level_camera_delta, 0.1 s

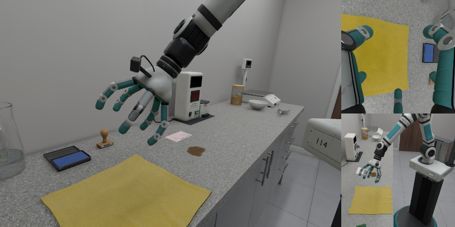R -96 147 440, -57 81 -16, -10 12 99, 134, tips 0 -75 146, 71 -23 147, 44 61 147, -44 61 147, -71 -23 147. Camera 359, 1 27 96, 100 -5 0

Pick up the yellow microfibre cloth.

R479545495498503501499t500500500i500500500m500501500r500499500l500500500
